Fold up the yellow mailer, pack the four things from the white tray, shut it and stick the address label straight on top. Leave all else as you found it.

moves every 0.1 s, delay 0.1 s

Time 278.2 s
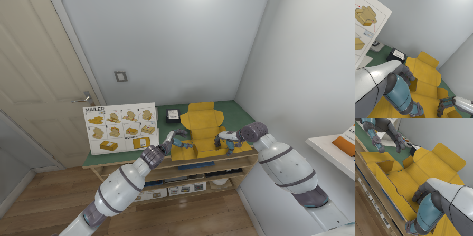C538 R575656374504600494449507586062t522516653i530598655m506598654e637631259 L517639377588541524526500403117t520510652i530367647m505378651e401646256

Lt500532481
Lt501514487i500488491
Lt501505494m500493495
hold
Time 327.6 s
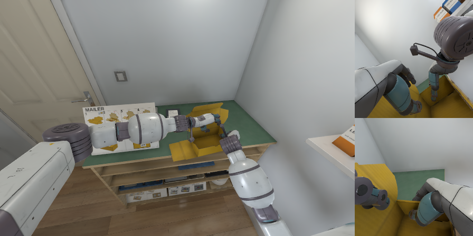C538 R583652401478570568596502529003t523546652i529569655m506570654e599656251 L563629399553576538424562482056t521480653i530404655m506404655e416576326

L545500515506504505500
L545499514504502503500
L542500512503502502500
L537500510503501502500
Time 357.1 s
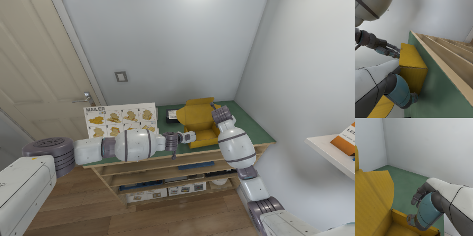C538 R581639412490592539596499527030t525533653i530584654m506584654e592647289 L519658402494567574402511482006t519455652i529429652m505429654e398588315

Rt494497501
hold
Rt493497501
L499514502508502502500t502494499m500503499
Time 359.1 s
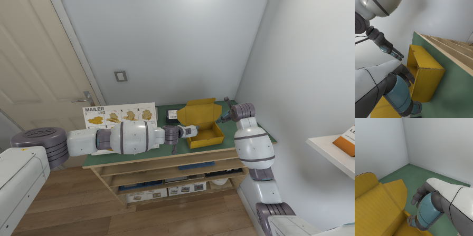C538 R578627415446576536571518568032t521531653i530584654m506584654e600647281 L519641401494566575402511482057t521480653i530403654m506403654e395576316

R503477502523467519500e517500481 L499473499493498500500e501462510
R497485506522465513500e515496494 L498482500486496501500e508453514
R495495509522467509500e509495503 L498489500479494502500e514444517
R497496511524470507500e502494511 L496490500475493502500e519438516
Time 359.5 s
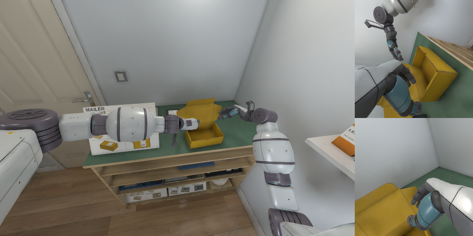C538 R576618417419554522527503596032t521531653i530584654m506584654e607645278 L518633400490578562403507476057t521481653i530403654m506403654e397558321

R499494510527475506500e492497515 L496490500473492502500e521441513
R503490509530480505500e483499519 L495491499473492501500e518466509
R506492507532484502500 L495493499473492501500e513498506
R508496506534488494500 L493494499471492502500e513513506
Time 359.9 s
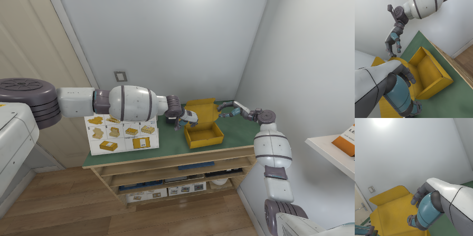C538 R576614420411542514498463593032t521531653i530584654m506584654e601644286 L516629399483594530406494465057t521481653i530403654m506403654e403544325

R508503504535491486500 L494494499470492502500
R510510501536494478500 L495495499471492502500
R510514498536496474500 L497496499476493501500
R510514497536498472500 L498498499486496501500
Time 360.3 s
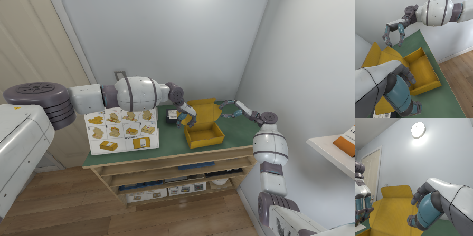C538 R581617421422554531474426562032t521531653i530584654m506584654e599643289 L514626396481598490410478461057t521481653i530403654m506403654e410547328

R510512498536498472500
R511509501536498472500
R512508502536498472500 L499502500
R513507504537499473500
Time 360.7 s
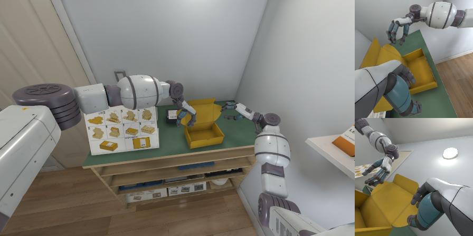C538 R586621422444557560442421520032t521531653i530584654m506584654e599644288 L514626396480597486411476461057t521481653i530403654m506403654e412548329

R513505504537499473500
R513502504537499473500
R512499503537499473500
R512497503537499474500
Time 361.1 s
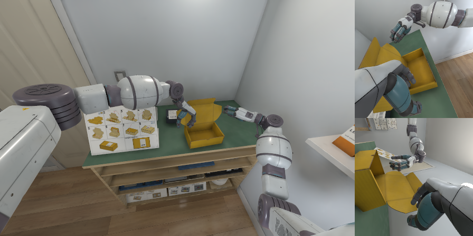C538 R592620425461535585416448482032t521531653i530584654m506584654e599644287 L514626396480597486411476461057t521481653i530403654m506403654e412548328

R512496503537499475500
R511496503534499477500
R509497503528500481500
R506498502516500489500
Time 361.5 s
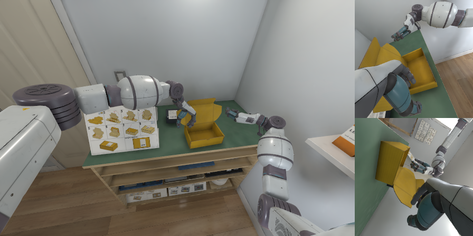C538 R597617426466502594407490466032t521531653i530584654m506584654e599644287 L514626396480597486411476461057t521481653i530403654m506403654e412548328

R502499501
hold
hold
hold
hold
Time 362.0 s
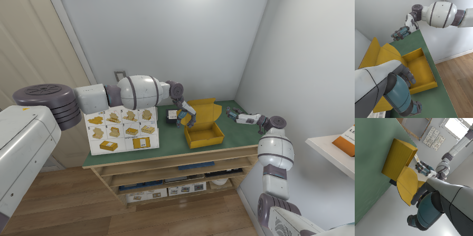C538 R597617427465499594406494465032t521531653i530584654m506584654e599644288 L514626396480597486411476461057t521481653i530403654m506403654e412548329

R500500499 L500501499
R500499498 L500502498
hold
hold
hold
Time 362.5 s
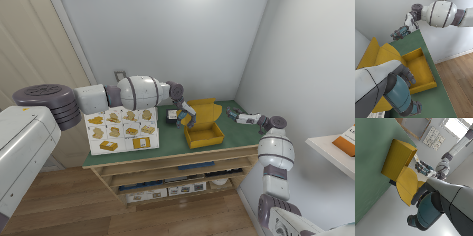C538 R597616426465499594406494465032t521531653i530584654m506584654e599644287 L514627395480597486411476461057t521481653i530403654m506403654e412548328

R500501500 L499500500
R499501500 L499500499
R498501499 L498500498 B502500498
R496500499 L497500497 B503500497
R495500499500499500500 L496501497500499500500 B504500496
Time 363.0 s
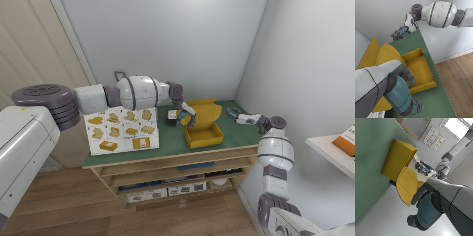C538 R597616426465499594406494465032t521531653i530584654m506584654e599645287 L513627395480597486411476461057t521481653i530403654m506403654e411548328

R493501499 L495501496 B505501495
R493501498500499500500 L494500494500498500500e491495497 B507501493
R491500497500498500500 L492500493e490495496 B508501492
R490500497 L491501492500498500500e489496495 B509500492
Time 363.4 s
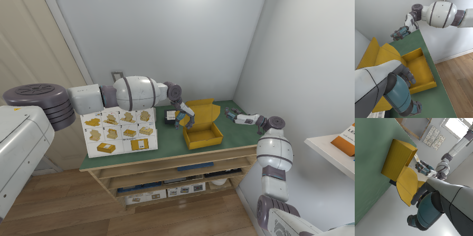C538 R594616425464499593407494464032t521531653i530584654m506584654e598645286 L510627392480597486412476459057t521481653i530403654m506403654e407547327

R488500497500498500500 L491500491e488498494 B509500491
R487501497500498500500 L490500490500498500500e486498494 B511501489
R486501496500497500500 L489501489499497500500e485498494 B512501488
R485501496500497500500 L488501488499497499500e484497493 B513501487
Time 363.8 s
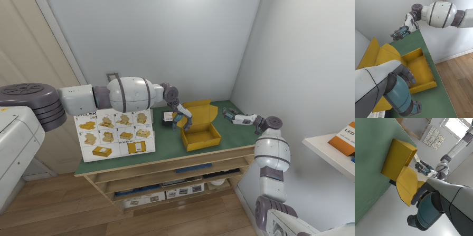C538 R588616424461499592408494461032t521531653i530584654m506584654e596646286 L506627388481597485413476456057t521481653i530403654m506403654e401546325

R484500496500497500500 L487500488500497500500 B513501487
R484499495500497500500 L487499487500497500500 B514501486
R483500493500497500500 L486500485 B515501485
R483500493500497500500 L486501484499497500500 B516501484
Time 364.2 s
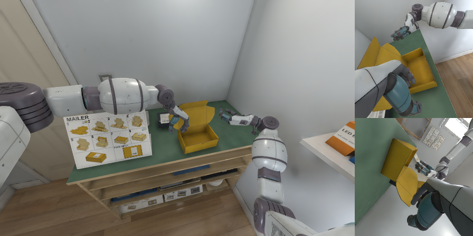C538 R581616421457499590410494457032t521531653i530584654m506584654e594648285 L501627383482597484415476453057t521481653i530403654m506403654e394544321

R481500494500496500500 L486500484500497500500 B516501484
R481500494500496500500 L485500484500496500500 B517501483
R481501492500496501500 L485501483499496500500e482494488 B517501483
R481500491500496501500 L485500482499497500500 B517501482
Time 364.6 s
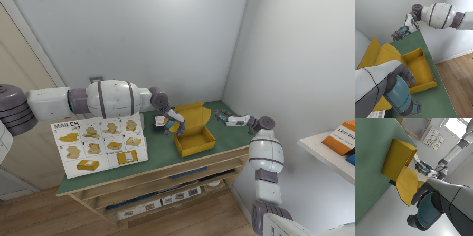C538 R574616418453499588412494453032t521531653i530584654m506584654e592649283 L495627376483597483417476449057t521481653i530403654m506403654e387543316

R480500491501496500500 L485500481500497500500 B518501483
R480500491500496500500 L485500481500496500500 B518501482
R480500492500496500500 L486500481500496500500 B518501482
R480499492500497500500 L486500482499497500500 B518501482
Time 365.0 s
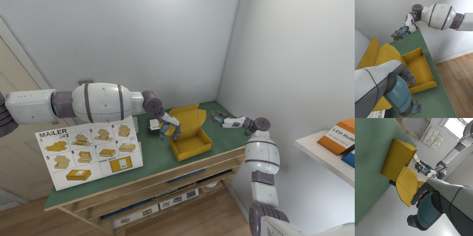C538 R565617414448499586415494448032t521531653i530584654m506584654e589651281 L489627368483597483420477444057t521481653i530403654m506403654e379542311

R481500490500497500500 L486500480499497500500 B518501482
R481501490500496500500 L486500480500496500500e483495486 B518501482
R482500490500496500500 L487500480500496500500e484494486 B518501482
R482500490500496500500 L488500481499497500500 B518501483
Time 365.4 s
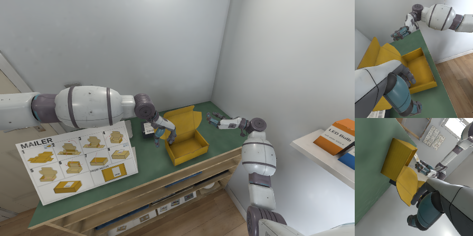C538 R557617410444499583417494444032t521531653i530584654m506584654e586652279 L483627360485597482423477440057t521481653i530403654m506403654e372540305

R482500490500496500500e491504497 L488500482499497500500 B517501483
R482500490500496500500 L488501482500497500500 B516501484
R483500490500497500500 L488501482500497500500 B516501484
R485498490501497500500 L489499482500497500500 B515501485
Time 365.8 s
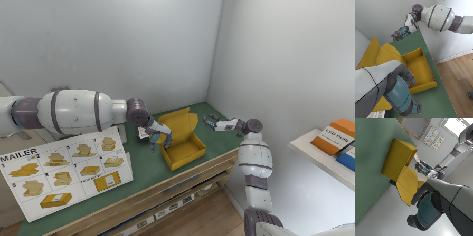C538 R550616406440499580420494440032t521531653i530584654m506584654e583654277 L479627352485597481426477437057t521481653i530403654m506403654e366540299

R485500491500497501500 L491499483499497500500 B515501485
R486501491500497501500 L491500484499497500500 B514501486
R487500492500497500500 L492500485500497500500e491497489 B513501487
R488500492500497500500 L492501486500498500500 B512501488
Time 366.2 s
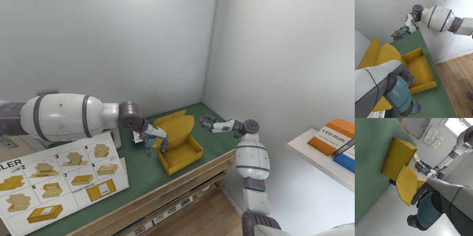C538 R544617402437499578422494437032t521531653i530584654m506584654e581655275 L475627345486597480429477434057t521481653i530403654m506403654e362540293

R489499492500497500500 L493500486500498500500 B511501489
R490501492 L494500487 B510501490
R491500494500498500500 L495500489500498500500 B509500491
R492500495 L496500491 B508500492
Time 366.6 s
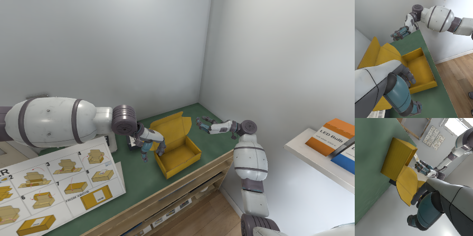C538 R540617399435499576424494435032t521531653i530584654m506584654e580656274 L472627340487597480430477432057t521481653i530403654m506403654e358540290

R494499496501498500500 L496500492499498500500 B507500493
R495500496 L497500493 B506501494
R496499496500499500500 L497500494 B505501495
R496500497 L498500496 B503500497
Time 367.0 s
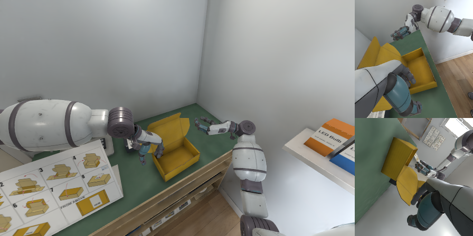C538 R537617397434499575425494434032t521531653i530584654m506584654e579656273 L471627337487597479431476431057t521481653i530403654m506403654e356540287

L498500497 B502500498
R499500499
hold
hold
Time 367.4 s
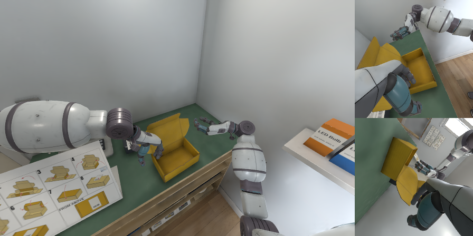C538 R536617397433499575426494433032t521531653i530584654m506584654e579656273 L470627337487597479431476431057t521481653i530403654m506403654e356540287

R500500500
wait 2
R500500500 L495493500501492501500
L490486499501484503500
L484478498502475504500
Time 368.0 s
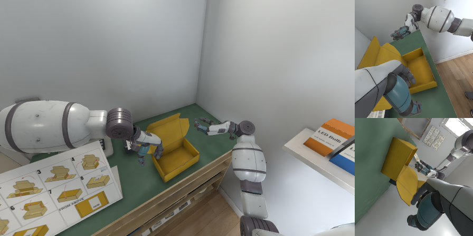C538 R537617397433499575426494433032t521531653i530584654m506584654e579656273 L469625337488597479437476426057t521481653i530403654m506403654e355539285

L481474498503470505500e495484491
L480471499503467505500e497481493
L480471499503466506500e500481497
L479471499503466506500e502481499
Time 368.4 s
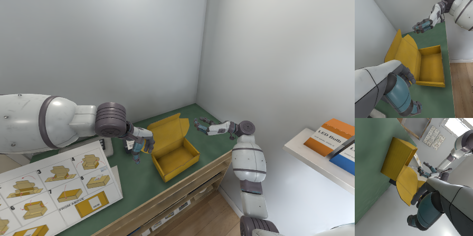C538 R537616397433499575426494433032t521531653i530584654m506584654e579656273 L462615336491597478475476406057t521481653i530403654m506403654e353533282

L479471500503467507500e505480503
L479474502502467507500e508480508
L479476508502468508500e513480513
L477484522501470510500e519483521
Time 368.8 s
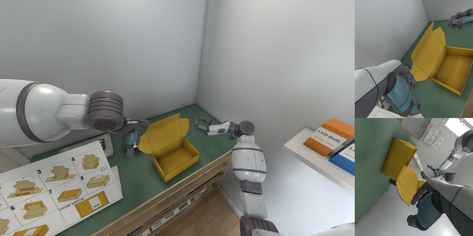C538 R537616397433499575426494433032t521531653i530584654m506584654e579656273 L453603336495597478523480405057t521481653i530403654m506403654e355525283

L476490537501472513500e526485529
L475498550500473515500e533489537
L475501557499474516500e538488540
L475503559499474516500e547472540
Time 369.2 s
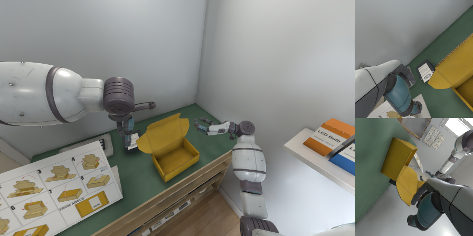C538 R537616397433499575426494434032t521531653i530584654m506584654e579656273 L442600352488596475561488422057t521481653i530403654m506403654e366520296

L474503557500475515500e551465536
L470503548501477514500e540478527
L464509533502479511500e521499517
L455517512504483506500e495511500
